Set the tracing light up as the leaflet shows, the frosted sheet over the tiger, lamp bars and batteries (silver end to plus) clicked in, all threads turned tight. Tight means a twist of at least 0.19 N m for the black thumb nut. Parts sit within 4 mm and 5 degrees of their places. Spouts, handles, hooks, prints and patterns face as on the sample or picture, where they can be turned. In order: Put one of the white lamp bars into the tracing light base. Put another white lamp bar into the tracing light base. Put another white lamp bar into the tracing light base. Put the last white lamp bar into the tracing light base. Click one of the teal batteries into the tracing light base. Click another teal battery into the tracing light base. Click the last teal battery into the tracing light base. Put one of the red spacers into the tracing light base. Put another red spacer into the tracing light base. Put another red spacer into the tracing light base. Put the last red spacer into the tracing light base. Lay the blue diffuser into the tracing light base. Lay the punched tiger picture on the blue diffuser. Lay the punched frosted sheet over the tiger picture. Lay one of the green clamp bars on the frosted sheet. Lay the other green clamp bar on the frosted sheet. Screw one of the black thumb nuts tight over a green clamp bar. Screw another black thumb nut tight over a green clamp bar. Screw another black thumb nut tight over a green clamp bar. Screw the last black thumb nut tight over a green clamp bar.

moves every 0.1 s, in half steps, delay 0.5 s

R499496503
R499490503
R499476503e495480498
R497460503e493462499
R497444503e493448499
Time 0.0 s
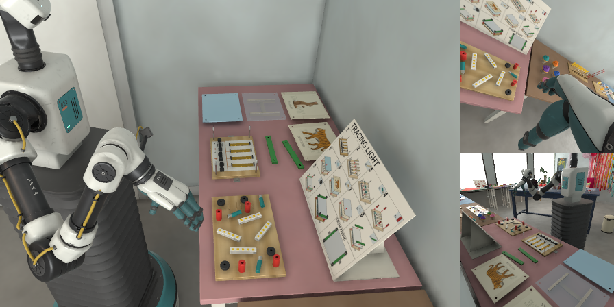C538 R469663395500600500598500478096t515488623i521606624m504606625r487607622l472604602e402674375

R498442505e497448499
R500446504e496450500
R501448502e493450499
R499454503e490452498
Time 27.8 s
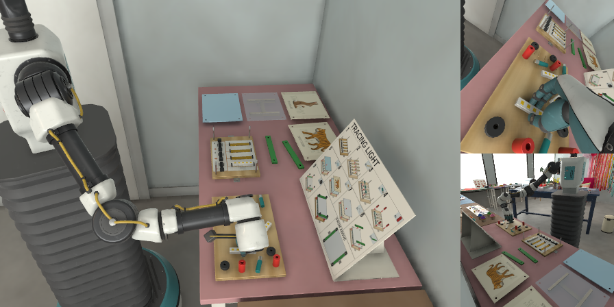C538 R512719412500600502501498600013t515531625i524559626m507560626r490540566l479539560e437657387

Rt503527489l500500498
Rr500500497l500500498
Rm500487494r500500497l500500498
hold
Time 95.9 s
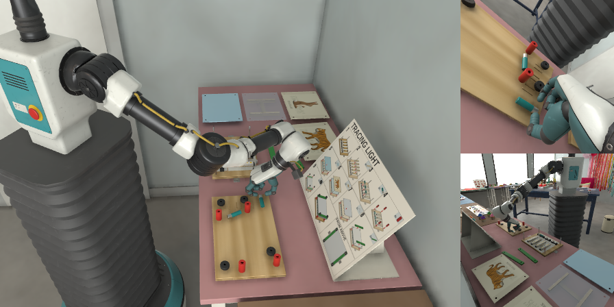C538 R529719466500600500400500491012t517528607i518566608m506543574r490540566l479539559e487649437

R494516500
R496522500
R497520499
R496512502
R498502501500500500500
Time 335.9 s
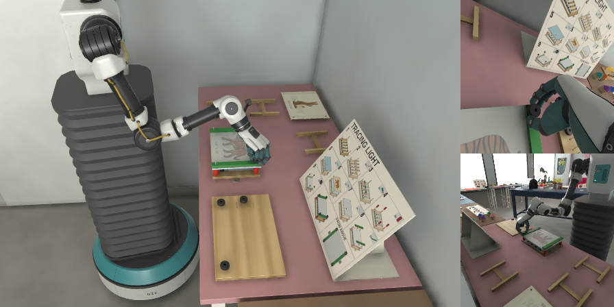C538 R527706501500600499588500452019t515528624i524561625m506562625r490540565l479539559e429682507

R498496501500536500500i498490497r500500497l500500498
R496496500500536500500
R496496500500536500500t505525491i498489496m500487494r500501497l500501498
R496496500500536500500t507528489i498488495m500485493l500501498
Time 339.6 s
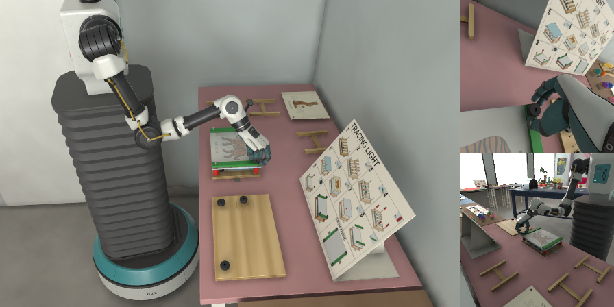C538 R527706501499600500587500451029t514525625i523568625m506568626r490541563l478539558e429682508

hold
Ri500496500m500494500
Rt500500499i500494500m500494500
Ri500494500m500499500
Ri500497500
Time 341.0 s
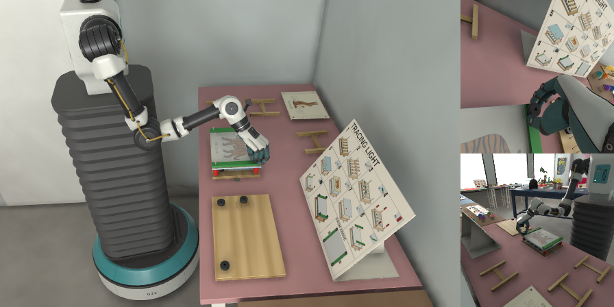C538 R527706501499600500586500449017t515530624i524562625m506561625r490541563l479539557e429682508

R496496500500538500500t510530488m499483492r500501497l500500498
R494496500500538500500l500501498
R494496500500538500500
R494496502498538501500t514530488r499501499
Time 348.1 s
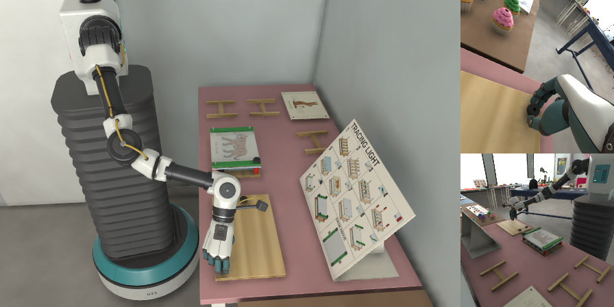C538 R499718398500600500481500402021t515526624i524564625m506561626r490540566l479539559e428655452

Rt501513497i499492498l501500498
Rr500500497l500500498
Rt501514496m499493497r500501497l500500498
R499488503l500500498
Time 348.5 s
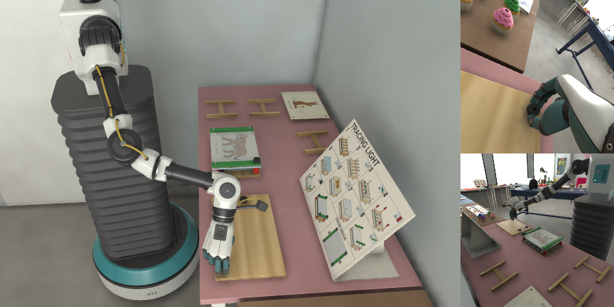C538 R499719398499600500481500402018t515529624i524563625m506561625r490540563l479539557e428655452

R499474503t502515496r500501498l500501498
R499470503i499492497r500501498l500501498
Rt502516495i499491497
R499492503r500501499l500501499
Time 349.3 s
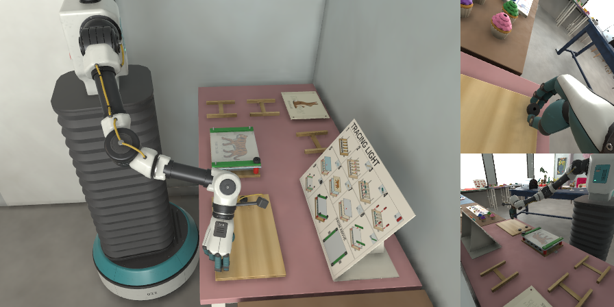C538 R499715398500600500481500402018t515529624i524563625m506561625r490541557l478540552e427653450

Ri498490497m500492497
B493504505
B482511513
B468519521
B458525528
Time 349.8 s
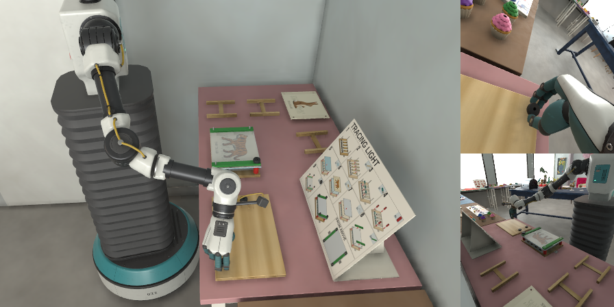C538 R499715398500600500481500402018t515529624i524563625m506561625r490542556l478542551e427653450

B451529532
B448531535
B449530534
B456526530
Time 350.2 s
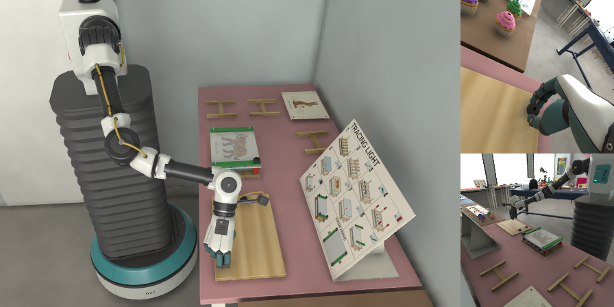C538 R498716404499600501484500401018t515529624i524563625m506561625r490543556l478542551e422653453

B466520523
B477514516
hold
hold
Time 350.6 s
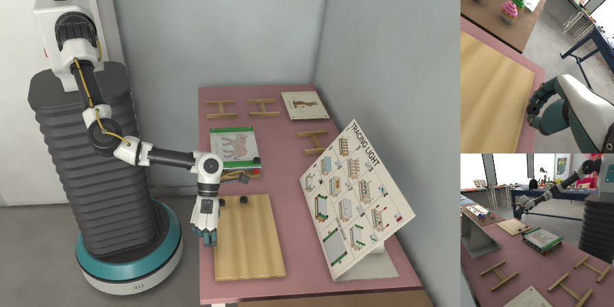C538 R488714420500600500493500400018t515529624i524563625m506561625r490543556l478542551e412653461

R505500502
hold
hold
hold
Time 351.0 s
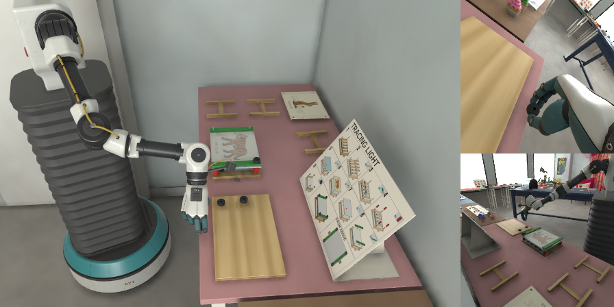C538 R481714430500600500499500400018t515529624i524563625m506561625r490543556l478542551e403653469

hold
hold
hold
hold
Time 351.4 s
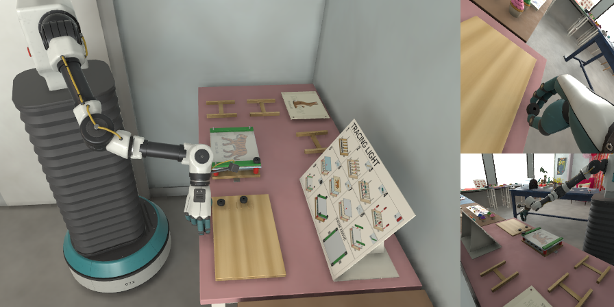C538 R483715430499600500499500400018t515529624i524563625m506561625r490543556l478542551e402653468

hold
R499472509500496500500
R501450517500488500500
R504444535500476500500
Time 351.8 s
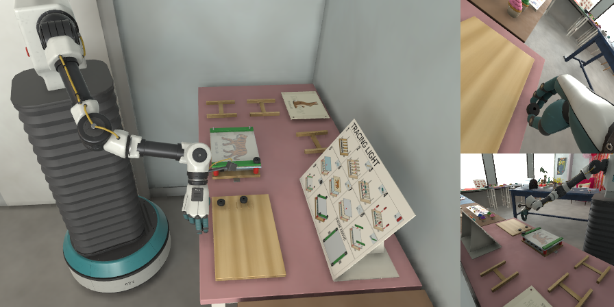C538 R482715430500600500499500400018t515529624i524563625m506561625r490543556l478542551e402653468

R506464552500466500500
R508480562500460500500
R509488563500458500500
R508490562500458500500
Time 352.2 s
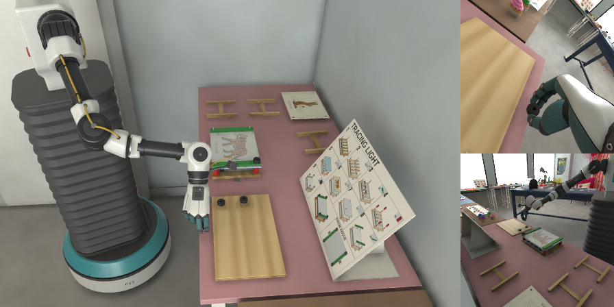C538 R482711431499600500502500400018t515529624i524563625m506561625r490543556l478542551e401650465

R508490562500458500500
R508490562500458500500
R508490562502458499500
R508492562502458499500
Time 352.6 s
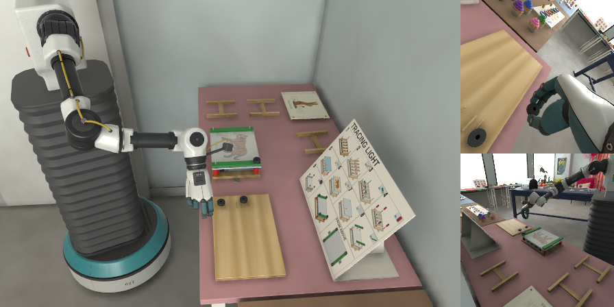C538 R484706442499600500527500404018t515529624i524563625m506561625r490543556l478542551e396644459

R508492562500458500500
R508492562500460500500
R507490560500460500500
R507490560500458500500
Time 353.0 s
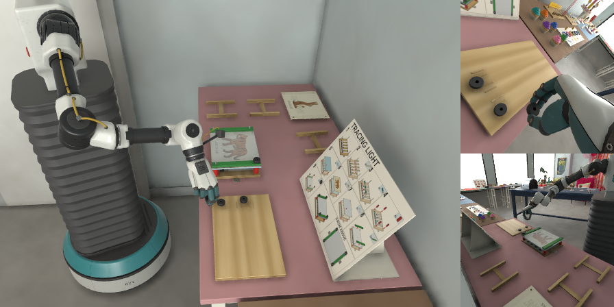C538 R485705452499600499550500413018t515529624i524563625m506561625r490543556l478542551e395641457

R507490560500458500500
R505492560502458499500
R505492560502458499500
R505492560500458500500
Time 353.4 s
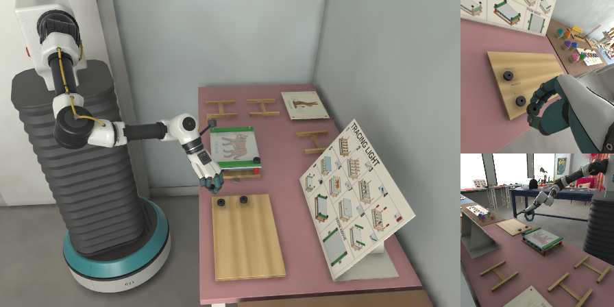C538 R487704465500600499574500433018t515529624i524563625m506561625r490543556l478542551e393639455

R504490561500458500500
R504490561500458500500
R505490559500458500500
R505492559500458500500
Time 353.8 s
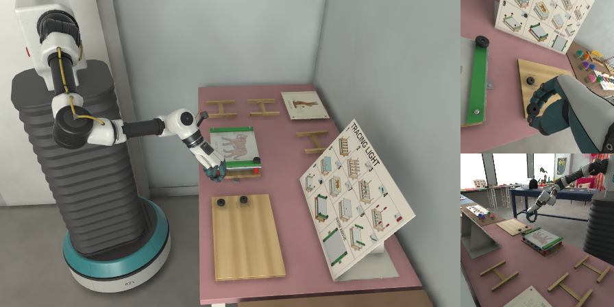C538 R489702476500600499590500457018t515529624i524563625m506561625r490543556l478542551e393639455

R502492558500460500500
R500492558500460500500
R500490558500458500500
R500492558501458502500
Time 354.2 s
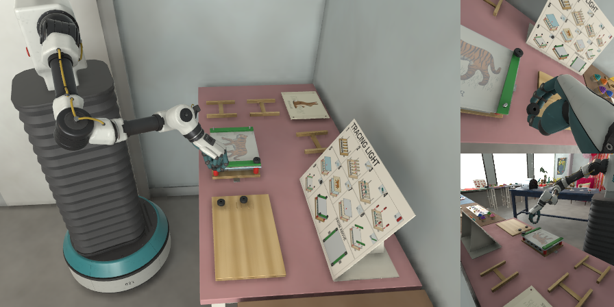C538 R490701488500600499599500484018t515529624i524563625m506561625r490543556l478542551e392643457

R500492558501458502500
R500492556500458500500
R500492556502458499500
R498490557502458499500
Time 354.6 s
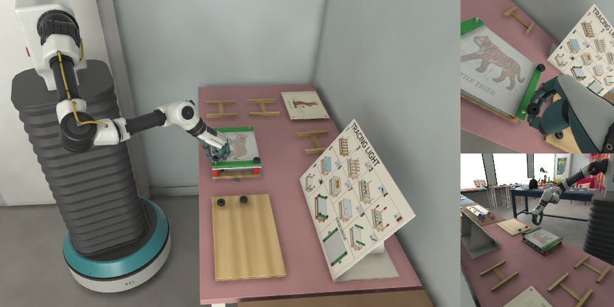C538 R490700499500600499599500512018t515529624i524563625m506561625r490543556l478542551e393648460

R498492557500458500500
R498492557500458500500
R497492555500458500500
R497490555500458500500
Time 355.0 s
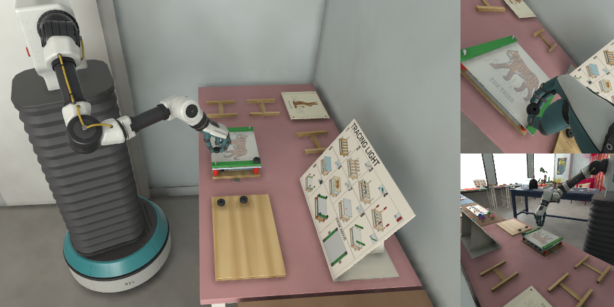C538 R490699510500600500592500540018t515529624i524563625m506561625r490543556l478542551e396653465

R495490556500458500500
R495490556500458500500
R494492554500458500500
R494492554500458500500
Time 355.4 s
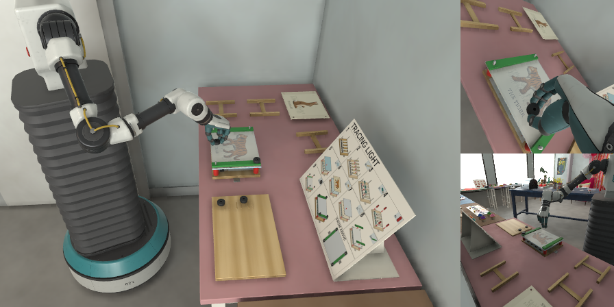C538 R490698521500600500577500564018t515529624i524563625m506561625r490543556l478542551e399659473

R493492557500458500500
R493490557500458500500
R492490555500458500500
R494490552500460500500
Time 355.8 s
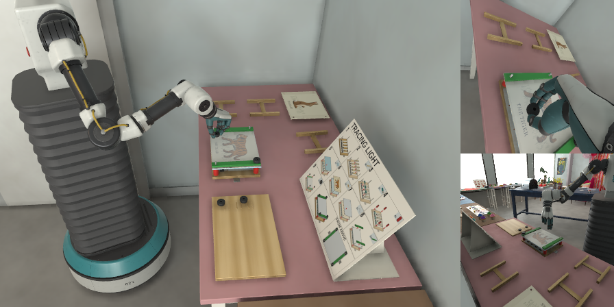C538 R489697531500600500556500583018t515529624i524563625m506561625r490543556l478542551e405664482

R492492553500460500500
R492494555500458500500
R491502551500460500500
R494516539500470500500
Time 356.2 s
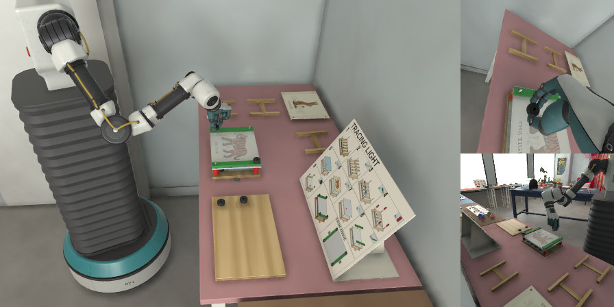C538 R488695542500600500530500595018t515529624i524563625m506561625r490543556l478542551e410668495

R496530521498484501500
R497524508
hold
hold
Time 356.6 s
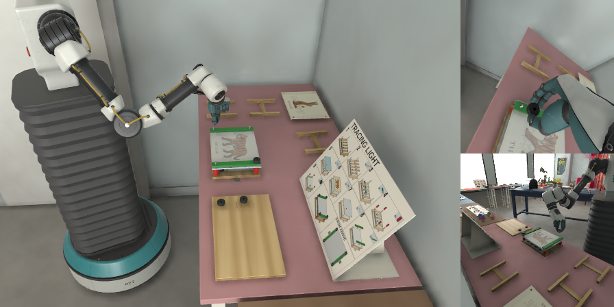C538 R487695551500600500506500600018t515529624i524563625m506561625r490543556l478542551e415669504

hold
hold
R491500495
R487504490
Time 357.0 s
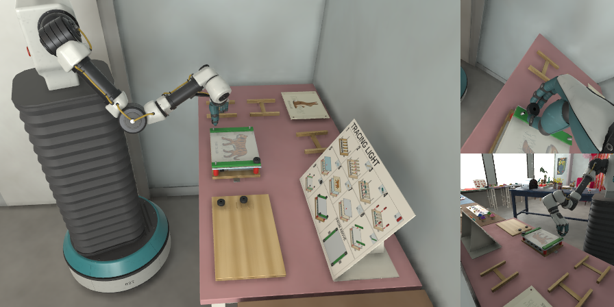C538 R487700555500600500495500600018t515529624i524563625m506561625r490543556l478542551e417670513

R488508492502502499500
R492510497
R496510502
R499508503
R499506503
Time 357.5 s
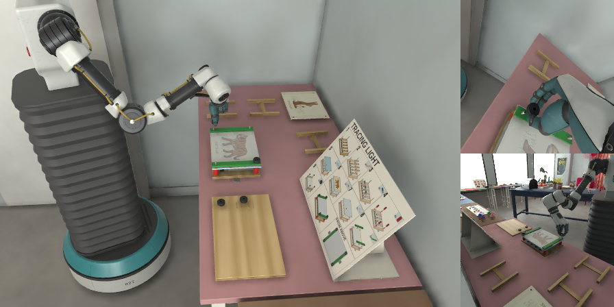C538 R487700554500600500496500600018t515529624i524563625m506561625r490543556l478542551e416670512

R498506501
R498506501
R496506502
hold
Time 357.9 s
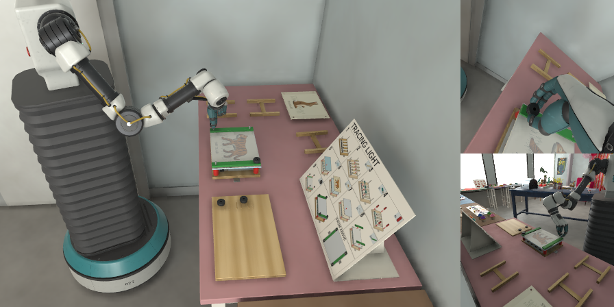C538 R485702553500600500497500600018t515529624i524563625m506561625r490543556l478542551e414671510

R498500501
hold
hold
R496498500500518500500t503519494i498489496m499492496
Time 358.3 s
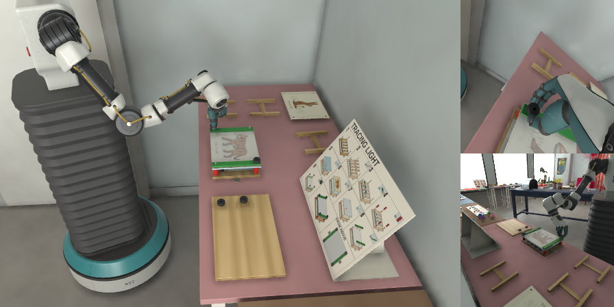C538 R485705553500600500497500600018t515529624i524563625m506561625r490543556l478542551e414671511

R496498500500540500500t503520494m499491496
R496498500498570501500
R496498500498590501500
R494498502500600500500
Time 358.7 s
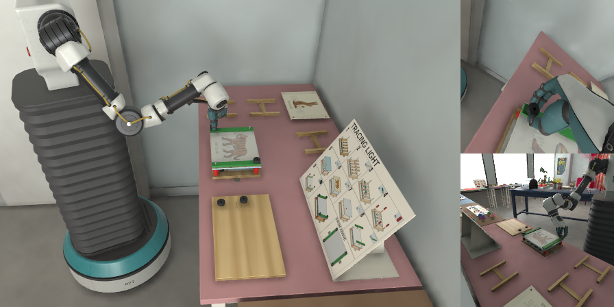C538 R485705553500600501497499600018t515529624i524563625m506561625r490543556l478542551e414671511

R494496502502602499500
R494496502500602500500
R494498502500600500500
R495496504497592499500
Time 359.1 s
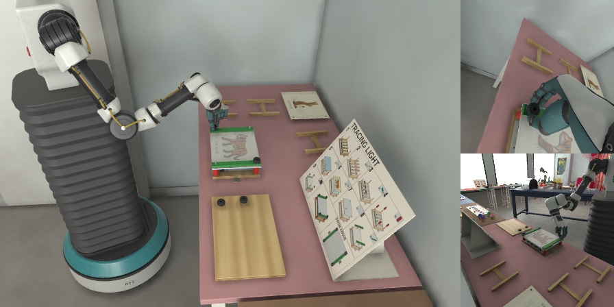C538 R485705553500600500536500593017t515529624i524563625m506561625r490543556l478542551e405675508

R495496504497582499500
R495496504498562501500
R495496504500542500500
R495496504500522500500
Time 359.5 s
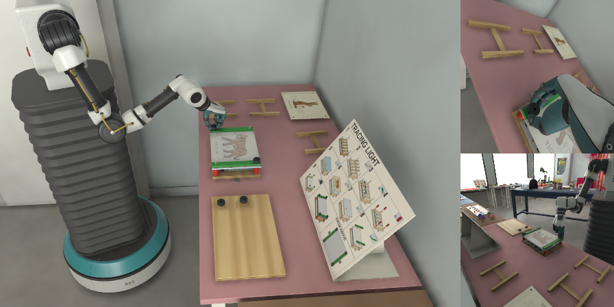C538 R485705553499600501583500556017t515530624i524563625m506561625r490543556l478542551e396681515

R495496504500510500500
hold
hold
R510496483500496500500t504515496i498491498m500492497
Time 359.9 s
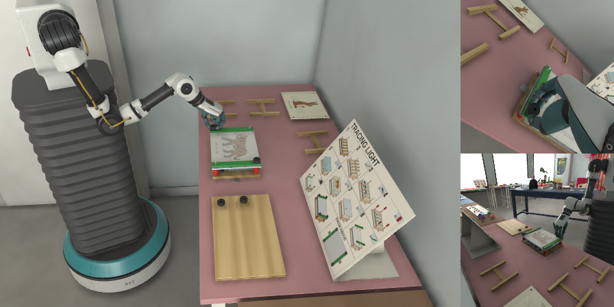C538 R485705553500600500600500508017t515530624i524563625m506561625r490543556l478542551e388684532

R522496469500492500500t501505499i499497499m500497499
R524496496500490500500t499500500i500502500m500502501
R518498538500490500500t496499499i500505500m500509502
R488498561500490500500
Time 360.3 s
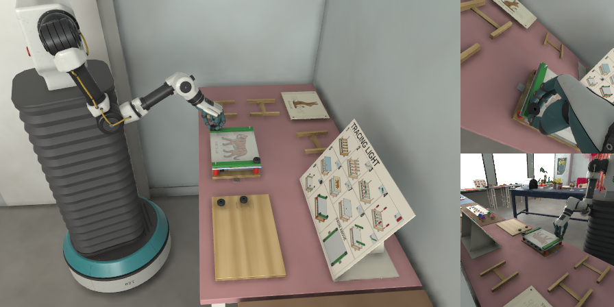C538 R485705553500600500600500503017t515530624i524563625m506561625r490543556l478542551e388684534

R461498553500490500500m500504500
R455498512499490498500t507507500
R467498466500490500500m500503500r500499502l500499502
R495498435500490500500
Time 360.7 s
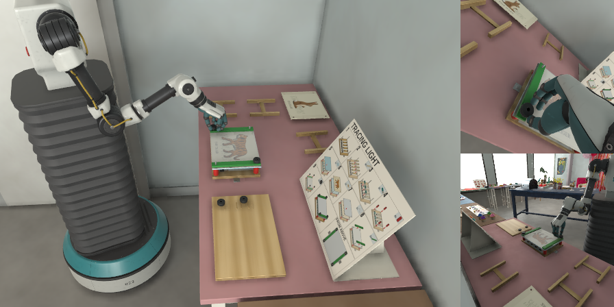C538 R488705552500600500600500508024t509523625i523564625m506561625r490543556l478542551e391683531

R519500431499490503500m499494498
R536500468498492501500m499490498r500500501
R541500516498492501500i499493499m500497499r500500501l501500501
R520496559500490500500r500500502l501500502
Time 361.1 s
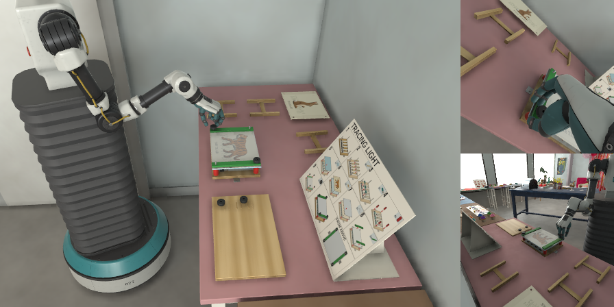C538 R482705556501600501599499515029t515526624i523567625m507573627r490542556l478541551e385684533

R489496572500490500500i500499500m500501500
R458496550500490500500i500501500r500500502
R447496513500492500500t510509499i500501500r500500502l500500502
R466498460500492500500t504504499
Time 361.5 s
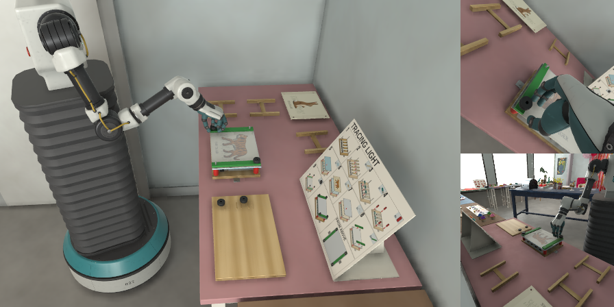C538 R488705549500600501598500521025t515527624i524567625m506566625r490542558l478541553e392683524

R499498434502490499500t501501500r500500502
R532500437500490500500t499499500m500494499r500500502l500500502
R549502467498492501500m500490498r500500502
R538500514498492501500i498493499m500497499
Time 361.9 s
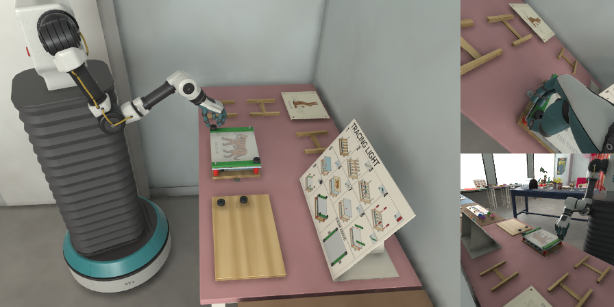C538 R484705558500600500596500527027t514525625i524567625m506567625r490541560l478541555e390683533

R512496556500490500500r500500502
R476494568500490500500i500499500m500501500l501499501
R455494553500490500500r500499501
R451496514502492499500t510508500i500501500r500499501
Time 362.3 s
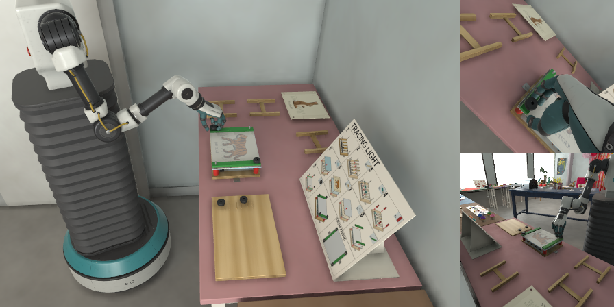C538 R487705548500600500594500534026t515527624i524569625m506567625r490541563l478540557e392683518

R466498464500492500500l501499501
R499500435500490500500t501501500
R529500434498490501500t499500500r500500501
R547502468498492501500m498490498
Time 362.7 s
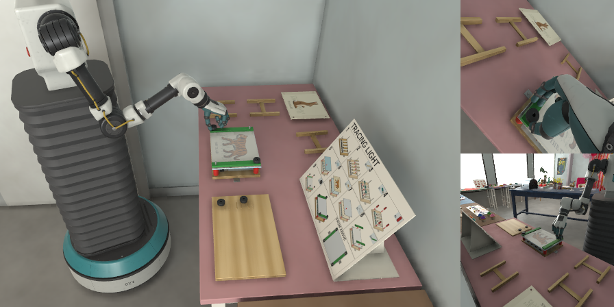C538 R485705557500600500592500540029t512522624i524567625m506567625r490541565l478540558e391683528

R545500510498492501500i498493499
R514496555500492500500m500499500
R478494567500490500500i500499500
R447496546500490500500
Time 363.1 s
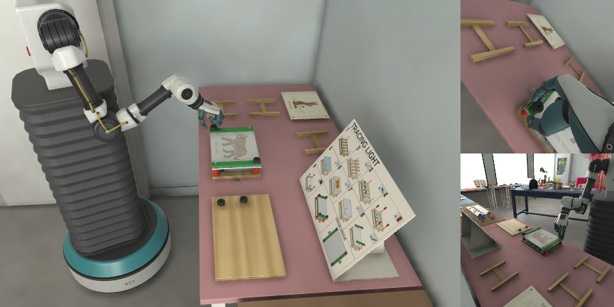C538 R484705550501600501589499547031t516527624i525574626m507571626r490540566l479539559e391682515

R441496514502490499500t510507500m500501500
R467498468500492500500t507507500
R504498442500492500500t501502500
R540500445500492500500t499500500
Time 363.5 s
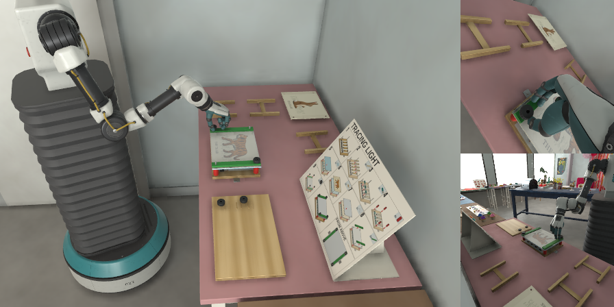C538 R488706554500600499586500551031t507520624i523567625m506567625r490540566l479539559e395682522

R556502464498492501500m499490498
R542500507498492501500m499493498
R513496547500490500500i499496499m500498499
R474494563500490500500i500499500m500501500
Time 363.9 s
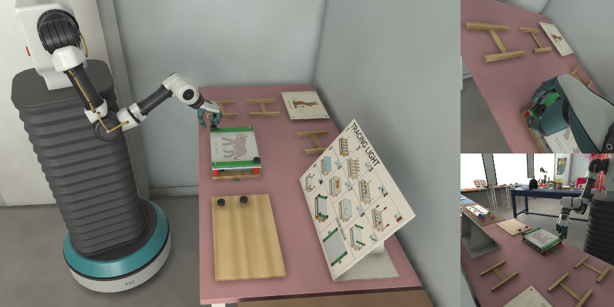C538 R481705553501600500582499557029t517527624i524567625m507576627r490540566l479539559e391683516

R450496551500490500500
R445496514502492499500t508506500
R461496473500492500500t508509499
R502498441500492500500t502502500
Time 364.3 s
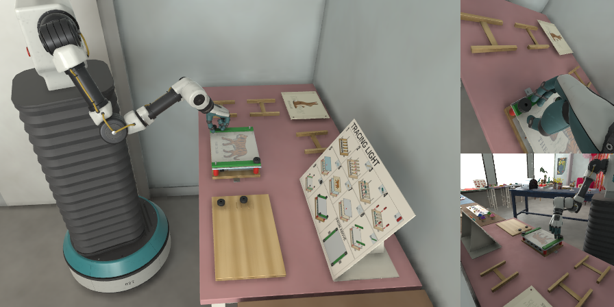C538 R489706552500600500578500562026t514526624i524567625m506566625r490540566l479539559e398680515

R535500442500490500500
R533502475t499499500m499492498
R512500514m499491498
R495500530t499500500i498492499m500498500
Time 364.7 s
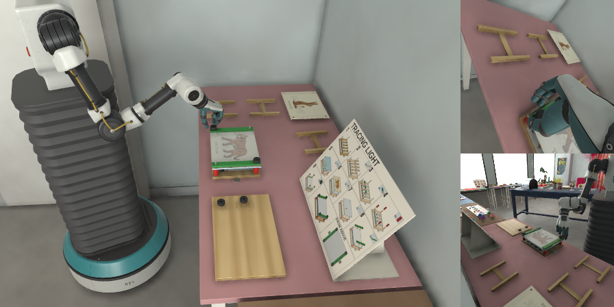C538 R481705557500600500575500566026t515526624i524567625m506567625r490540566l479539559e393682520

R493496520i499494499
Ri500498499m500502500
Ri500501500m500501500
hold
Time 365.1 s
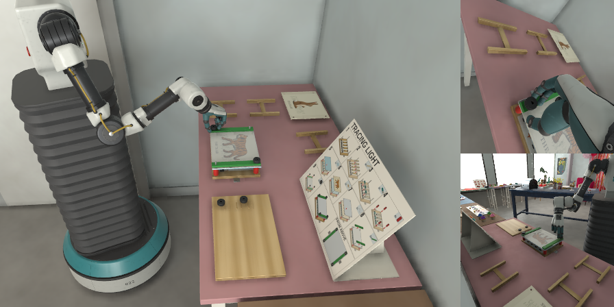C538 R485706550500600500571499570028t516527624i525572626m506568625r490540566l479539559e397679508

R514498497500498500500
R535498490500494500500
R529496503500492500500
R496496532500492500500
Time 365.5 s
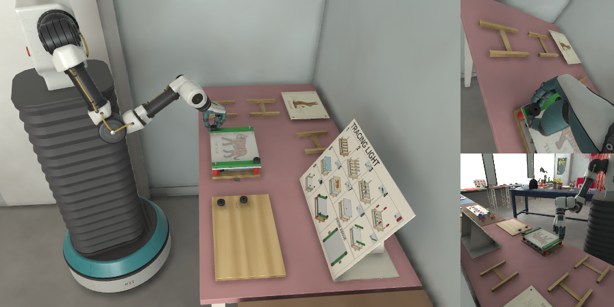C538 R485705553500600500571500570025t515526624i524566625m506567625r490540566l479539559e396680513

R457498544500490500500
R433498526500490500500
R443498493502490499500t510508500
R481498460500492500500t506506499
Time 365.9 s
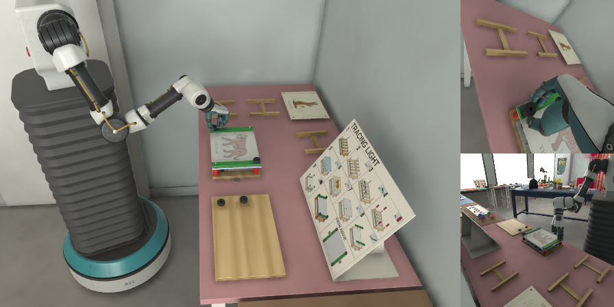C538 R490705552500600500569500572026t515526625i524567625m506567625r490540566l479539559e401678512

R524498449500492500500t501501500
R555500456499492503500
R557502485498490501500m499490498
R538500523498490501500
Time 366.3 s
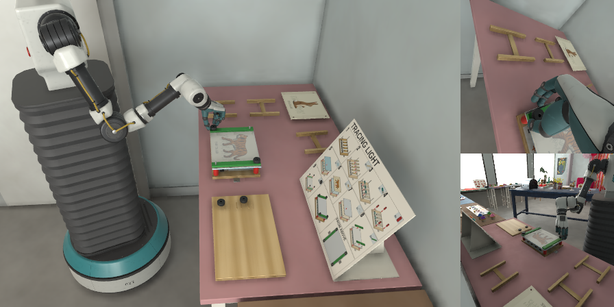C538 R480706556500600500564500577027t514525625i524567625m506567625r490540566l479539559e395681514

R496496554500490500500i499496499m500499500
R456494557500492500500i500499500m500501500
R438496528500492500500
R440496490502492499500t508507499
